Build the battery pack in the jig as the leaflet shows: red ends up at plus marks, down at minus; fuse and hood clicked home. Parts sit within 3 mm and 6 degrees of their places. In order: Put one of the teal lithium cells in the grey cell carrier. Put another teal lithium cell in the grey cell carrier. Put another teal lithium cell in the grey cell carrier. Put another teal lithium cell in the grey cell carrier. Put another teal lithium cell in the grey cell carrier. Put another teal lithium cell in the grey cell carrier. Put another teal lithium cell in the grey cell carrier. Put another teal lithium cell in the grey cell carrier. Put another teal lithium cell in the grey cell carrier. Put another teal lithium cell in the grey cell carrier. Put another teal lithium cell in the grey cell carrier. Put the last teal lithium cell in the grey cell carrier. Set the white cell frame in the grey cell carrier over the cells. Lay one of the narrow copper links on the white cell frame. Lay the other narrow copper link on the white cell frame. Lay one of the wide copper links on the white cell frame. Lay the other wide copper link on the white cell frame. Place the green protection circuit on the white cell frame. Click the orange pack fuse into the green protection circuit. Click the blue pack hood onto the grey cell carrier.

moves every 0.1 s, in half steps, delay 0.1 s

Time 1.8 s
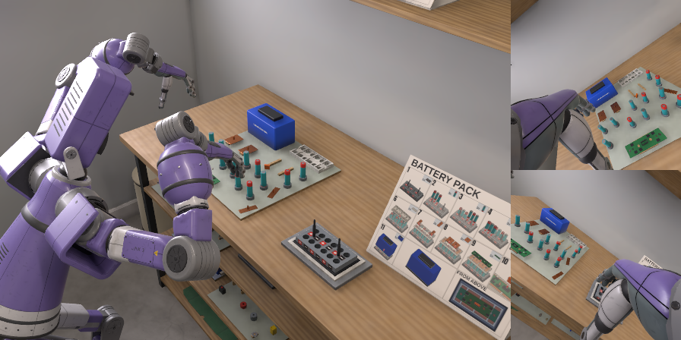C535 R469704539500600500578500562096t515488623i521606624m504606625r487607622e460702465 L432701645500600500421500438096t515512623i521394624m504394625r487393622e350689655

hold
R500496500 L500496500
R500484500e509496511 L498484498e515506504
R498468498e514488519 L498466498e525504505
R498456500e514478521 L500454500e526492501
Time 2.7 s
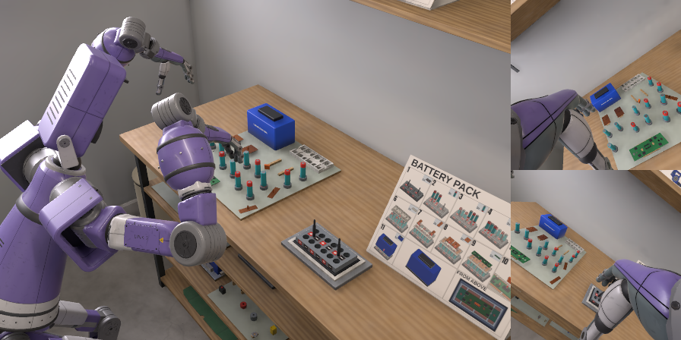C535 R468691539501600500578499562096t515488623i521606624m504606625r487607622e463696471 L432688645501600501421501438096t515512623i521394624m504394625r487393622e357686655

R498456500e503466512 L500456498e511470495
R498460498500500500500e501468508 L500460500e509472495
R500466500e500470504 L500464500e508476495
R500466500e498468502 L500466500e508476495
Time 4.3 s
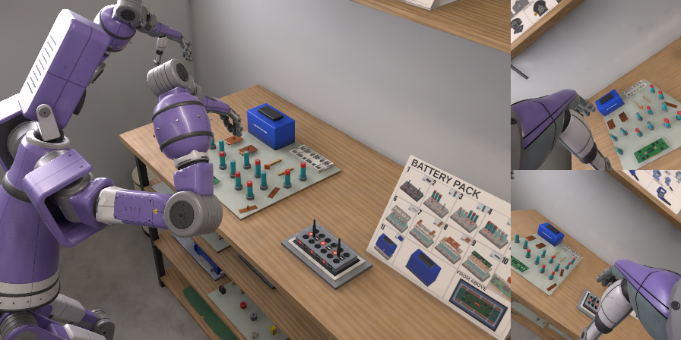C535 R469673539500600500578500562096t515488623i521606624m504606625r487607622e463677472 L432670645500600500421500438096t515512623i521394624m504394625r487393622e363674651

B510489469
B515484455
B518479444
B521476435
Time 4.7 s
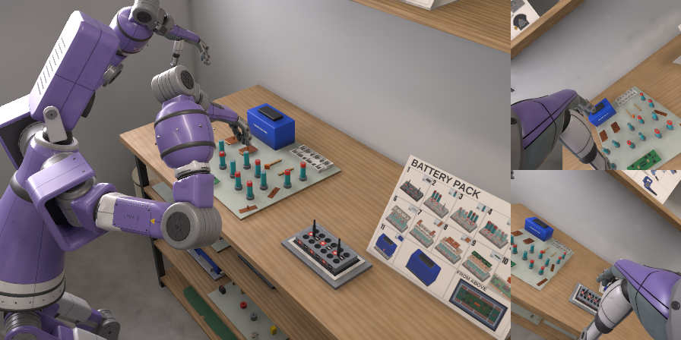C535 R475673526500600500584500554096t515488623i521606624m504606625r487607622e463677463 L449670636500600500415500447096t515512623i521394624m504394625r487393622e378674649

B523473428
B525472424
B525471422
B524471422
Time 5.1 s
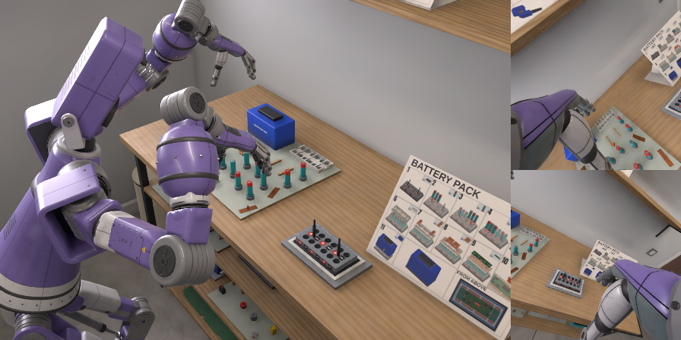C535 R487673493500600500595500532096t515488623i521606624m504606625r487607622e459677432 L488670605500600500405500468096t515512623i521394624m504394625r487393622e425674634

B523473427
B520477436
B518480445
R498498502498500500500 B514484456
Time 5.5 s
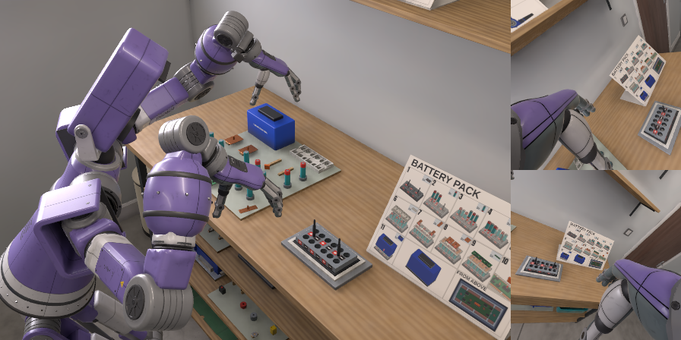C535 R490673464500600501599500514096t515488623i521606624m504606625r487607622e450677410 L512670574499600500401500487096t515512623i521394624m504394625r487393622e455674615

B510489469
B505494483
R496498504
hold
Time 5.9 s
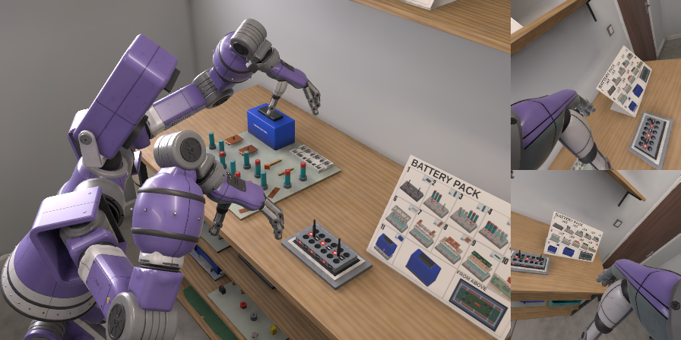C535 R490673455500600500600500508096t515488623i521606624m504606625r487607622e447677403 L518670563500600500400500493096t515512623i521394624m504394625r487393622e464674607

hold
hold
hold
hold
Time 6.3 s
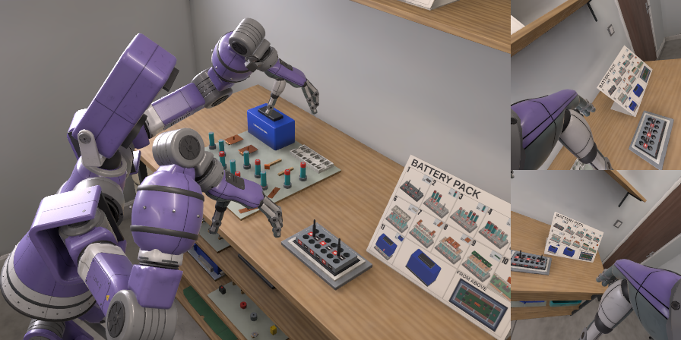C535 R489673456500600500600500508096t515488623i521606624m504606625r487607622e447677404 L518670564500600500400500493096t515512623i521394624m504394625r487393622e464674608

hold
hold
hold
Li501500500r500511501
Li502500500m501500500r500542494
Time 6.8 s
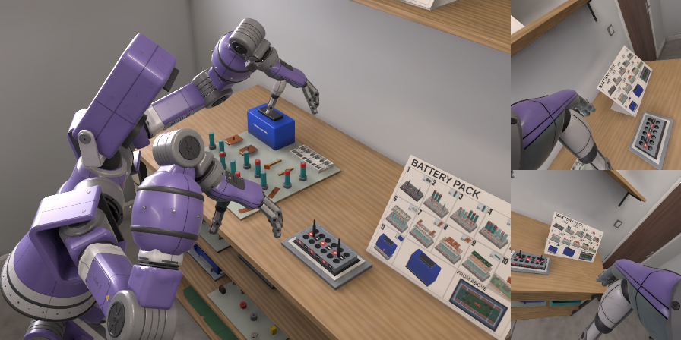C535 R489673456500600500600500508096t515488623i521606624m504606625r487607622e447677404 L518670564500600500400500493096t515512623i521394624m504394625r487393622e464674608

Li502500500m502500500r502563467
Lr503549448
Lr502521458
Lr501502478
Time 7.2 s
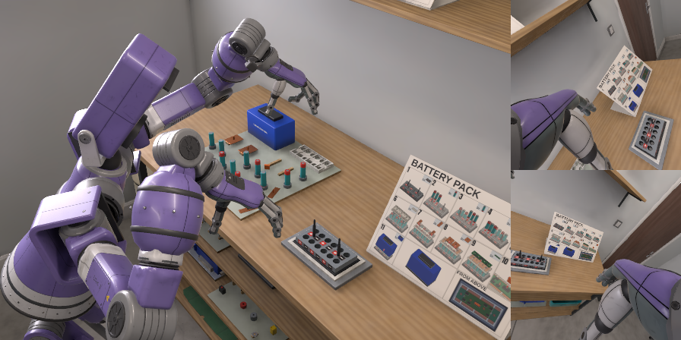C535 R489673456500600500600500508096t515488623i521606624m504606625r487607622e447677404 L518670564500600500400500493096t515512623i523395624m506394625r489458589e464674608

hold
hold
Lr500500499
R501504506504502504500
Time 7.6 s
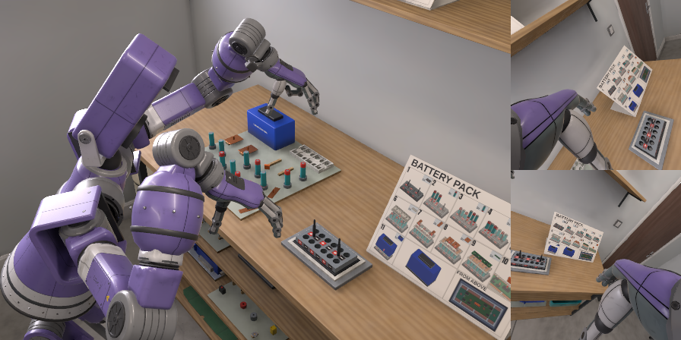C535 R489673456500600500600500508096t515488623i521606624m504606625r487607622e447677404 L518670564500600500400500493096t515512623i523394624m506394625r490460567e464674608

R504508514511504509500
R506514521518506514500
R507520529524510519500e502504502
R508524537531516527500e502500504
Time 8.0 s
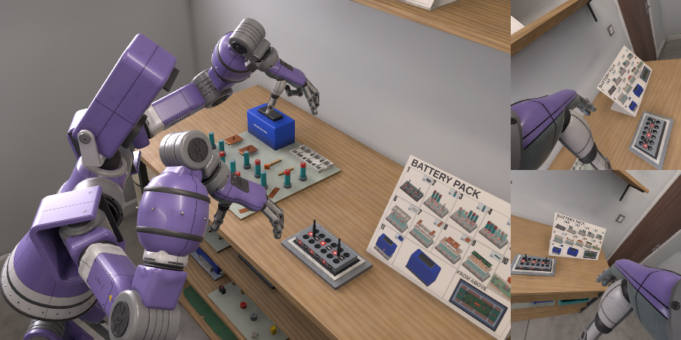C535 R490676460491599512600509504096t515488623i521606624m504606625r487607622e449678404 L518670564500600500400500493096t515512623i523394624m506394625r490460566e464674608

R509526543536520534500e507504505
R510528549541526540500e513508505
R512528553544532547500e511506505
R512526557547540557500e511508505
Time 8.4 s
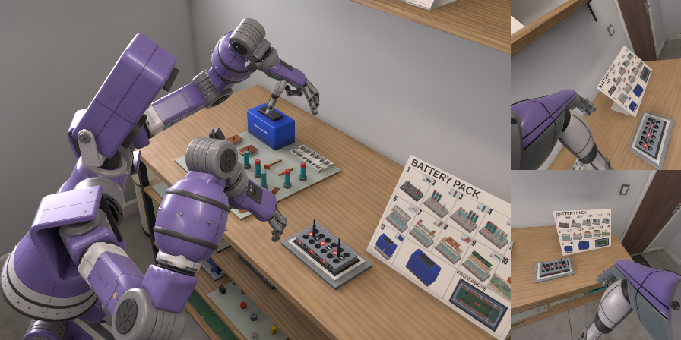C535 R491680470472588538594533494096t515488623i521606624m504606625r487607622e450679405 L518670564500600500400500493096t515512623i523394624m506394625r490460566e464674608

R517522559550546565500e513510507
R523522558549554575500e513514507
R531520557546562583500e515514508
R540518550540566590500e513510509
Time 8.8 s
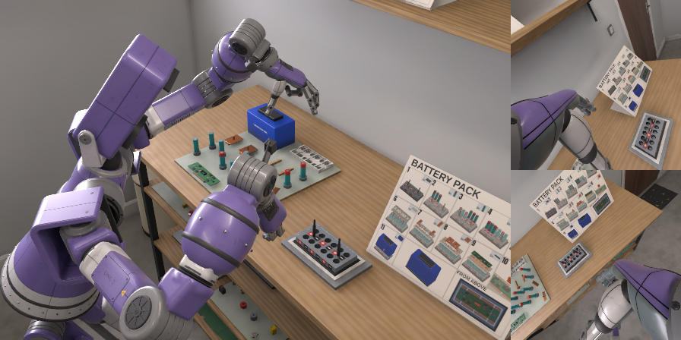C535 R495683485458543580554583484096t515488623i521606624m504606625r487607622e454681407 L518670564500600500400500493096t515512623i523394624m506394625r490460566e464674608

R549520543537570598500e513514509
R560522533534572605500e515514510
R569532524530574609500e513518509
R578536513525574614500e509516507
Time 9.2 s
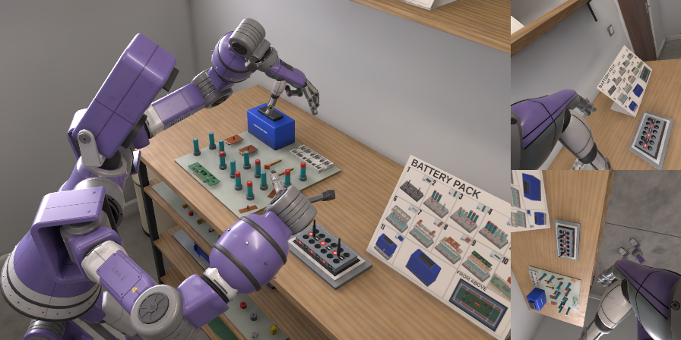C535 R508687494492498600476597500096t515488623i521606624m504606625r487607622e457684409 L518670564500600500400500493096t515512623i523394624m506394625r490460566e464674608

R583546503523572618500e509516507
R586558492522572622500e513518509
R587566482522568622500e511518509
R583570472522566620500e511516509
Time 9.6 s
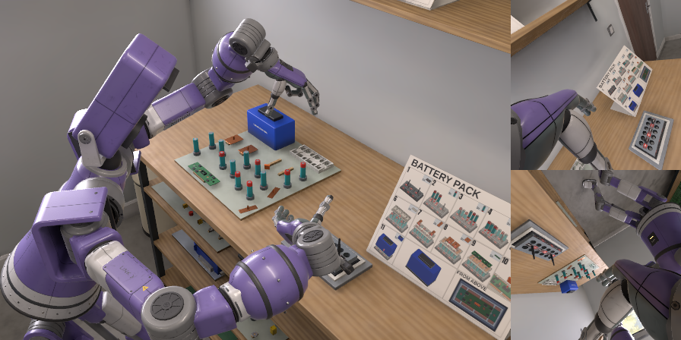C535 R526696493539497592423554534096t515488623i521606624m504606625r487607622e459687411 L518670564500600500400500493096t515512623i523394624m506394625r490460566e464674608

R579576467521562616500e507516507
R570578462522558608500e509518507
R564576457523554600500e505516506
R553572452522550590500e502512504
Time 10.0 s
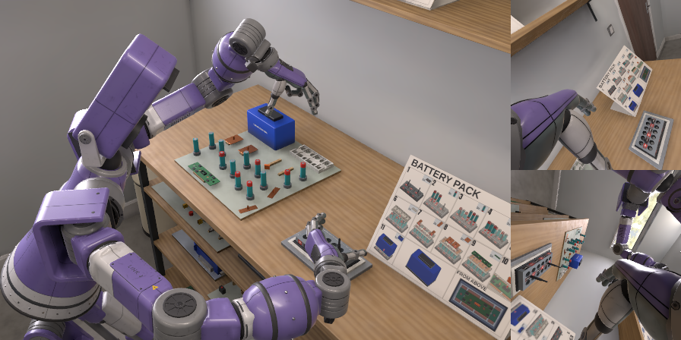C535 R544715484566534567438474574096t515488623i521606624m504606625r487607622e461691413 L518670564500600500400500493096t515512623i523394624m506394625r490460566e464674608

R547570452523546582500e500514504
R539562455522542572500e502512504
R533556458521538562500e502510504
R528548459518534552500e500506502
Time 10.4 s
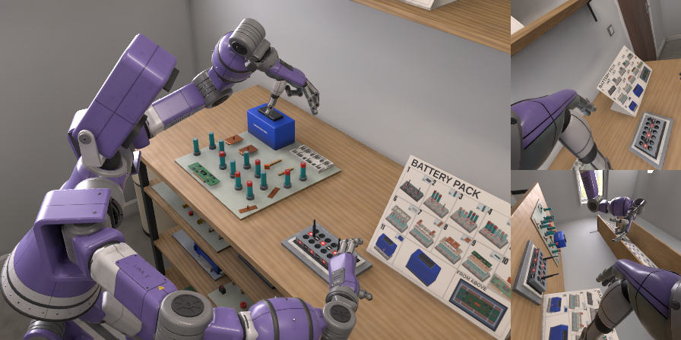C535 R553729474559559555486440579096t515488623i521606624m504606625r487607622e462694414 L518670564500600500400500493096t515512623i523394624m506394625r490460566e464674608

R520538466515528541500
R513532474512522531500
R510520483508514519500
R505508491505508509500
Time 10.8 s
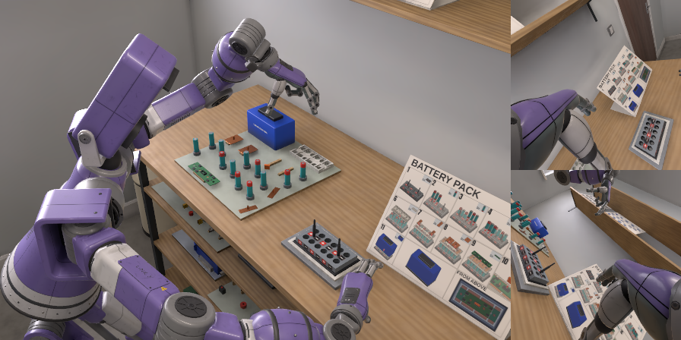C535 R556736469553567552512433573096t515488623i521606624m504606625r487607622e462695415 L518670564500600500400500493096t515512623i523394624m506394625r490460566e464674608

R502502498
hold
R500500500
hold
L500500504t500496501i500507501m500504500
L500500518t500491501i500512501m500509500e486496520
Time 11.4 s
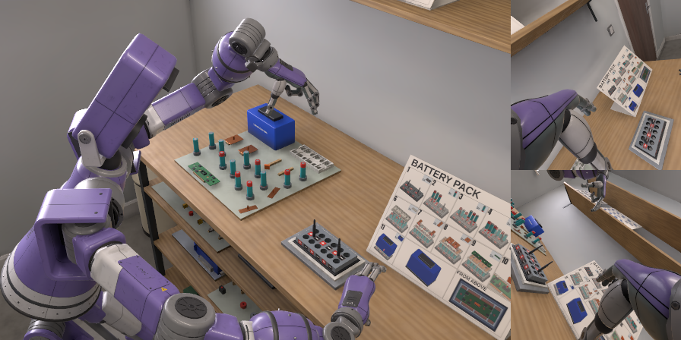C535 R556736468552567552516432572096t515488623i521606624m504606625r487607622e462695415 L518670564500600500400500493096t515512623i523395624m506394625r490460566e464674608

L500508534t500489501i501514500m500512500e474492535
L499528548t500487500i501512500m500512500e462498553
L500548554500498500500t500488500i500512500m500512500e452508560
L500564556t500488500i500513500m500512500e454522558
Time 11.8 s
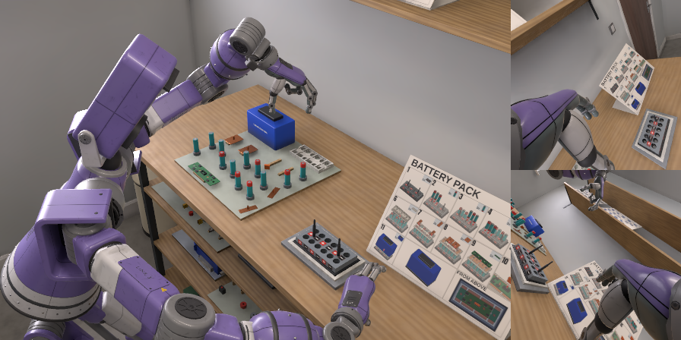C535 R556736468552567552515432572096t515488623i521606624m504606625r487607622e462695414 L518673572500600500400500492072t515497624i524413625m506409625r490460566e457674617

L500562554t500487500i500512500m500512500e459532549
L500564550t500489500i500512500m500512500e463540542
L500562550t500490500i500505500m500512500
L500566552500498500500t500492500i500504500m500505500
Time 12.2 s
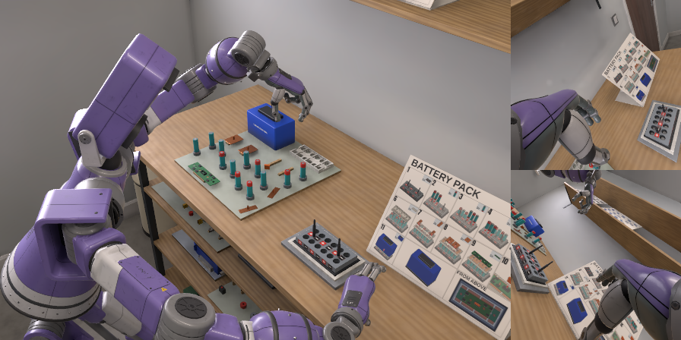C535 R556736468552567552515432572096t515488623i521606624m504606625r487607622e462695415 L518687583500600500400500492041t515483624i524429625m506424625r490460566e448681626

L500566552t500497500m500504500
L499564548t500497500
L499566548500498500500t500496499i500503499m500504499r500500499
L499564548t499500500i499500500m500501500
